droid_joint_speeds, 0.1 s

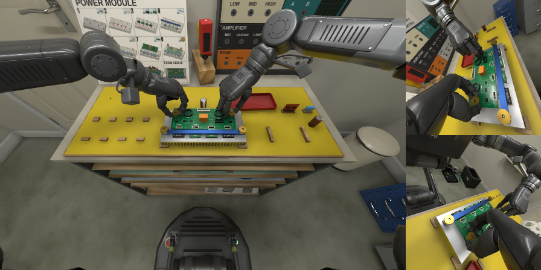R joints 124 35 -112 90 144 -69 -76, 482 -94 77, 0 -1 -100, -45 89 -1, 17, tips 15 29 124, 23 62 125, 6 62 125, -10 40 60, -21 40 54. L joints 126 47 -109 114 104 -45 0, 482 91 76, 0 -1 -100, -45 89 -1, 17, tips 16 -31 124, 24 -62 125, 6 -63 125, -10 -40 59, -21 -40 54. Torso joints 149. Base. Head 0 45. Camera 180 0 410, 54 0 -84, 0 -100 0

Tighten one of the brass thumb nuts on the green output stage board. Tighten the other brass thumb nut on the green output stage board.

[0.56, 0.31, -0.50, 0.78, -0.47, 1.23, 1.75, 0.98, 0.000, 0.000, 0.000, 0.000, 0.000, 0.000, 0.000, 0.000, 0.000, 0.000, 0.000, 0.000, 0.000, 0.000, 0.000, -0.67, -0.23, 0.81, -0.72, 0.90, -1.01, -2.21, 0.98, -0.002, -0.013, 0.001, 0.000, 0.000, 0.000, 0.000, 0.000, 0.000, 0.001, -0.005, -0.010, 0.000, 0.000, 0.000, -0.010, 0.000, 0.000, 0.00, 0.00, 0.00]
